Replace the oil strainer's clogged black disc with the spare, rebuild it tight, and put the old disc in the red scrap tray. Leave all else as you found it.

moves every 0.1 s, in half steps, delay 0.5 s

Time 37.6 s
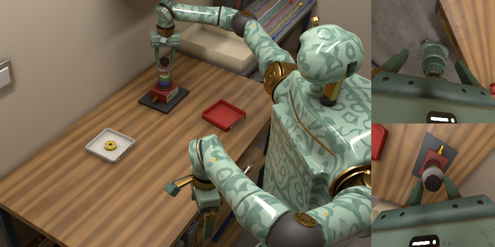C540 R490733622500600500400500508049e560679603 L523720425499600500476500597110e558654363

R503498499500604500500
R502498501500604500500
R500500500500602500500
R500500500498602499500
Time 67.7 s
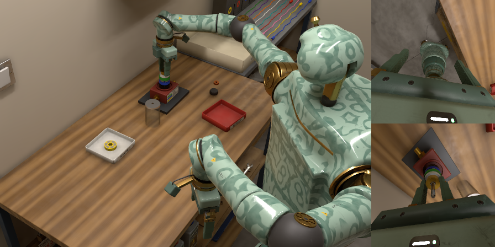C540 R490745622500600499579500439029e559682602 L523720424499600500476500597110e558654363

R497500505501392503500
R497500505501392503500
R497500505499394504500
R495500504499392504500
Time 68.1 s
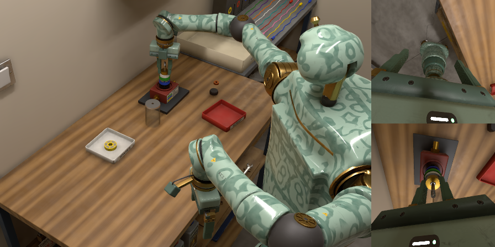C540 R490745622501600500599499516029e558682602 L523720424499600500476500597110e558654363

R495500504499392504500
R495500504499392504500
R495500504499392504500
R496500502499392504500
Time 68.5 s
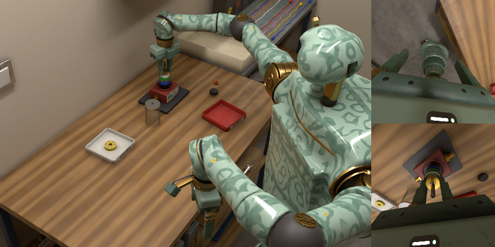C540 R490745622501600500556499583029e558681602 L523720424499600500476500597110e558654363

R494500501501394503500e500500500
R494500501501394503500
R494500501501392503500
R496500499501392503500
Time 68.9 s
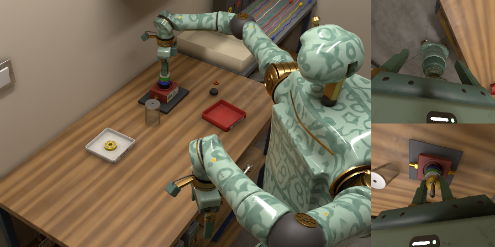C540 R490745622501600500477500597029e558679602 L523720424499600500476500597110e558654363

R496500499499392504500
R496500499498392503500
R498500499499400502500e500504500
R498500499501438503500
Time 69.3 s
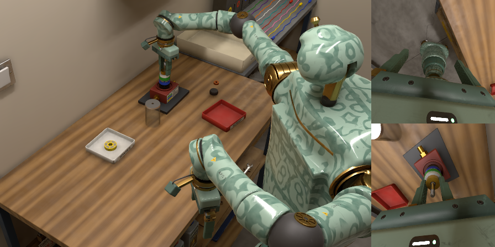C540 R490745622501600500414501550029e558679602 L523720425499600500476500597110e558654363

R498500499499478502500
hold
hold
R498500499499518502513
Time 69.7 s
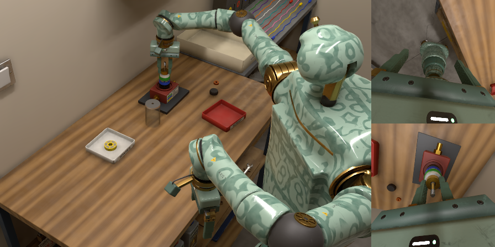C540 R490745622501600500403501478029e557677602 L523720425499600500476500597110e558654363

R498500499499538502500
R500500500499566502500
R500498500500590500500
R500498500498600499500
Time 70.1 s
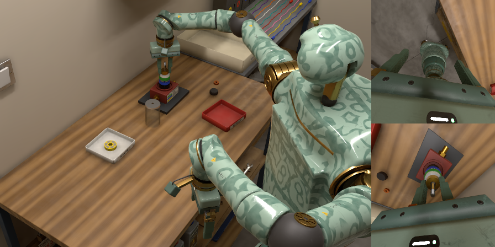C540 R490745622501600501403501475032e558678602 L523720425499600500476500597110e558654363

R500500500498602499500
R501500498500602500500
R500498500500602500500
R500498500498602499500
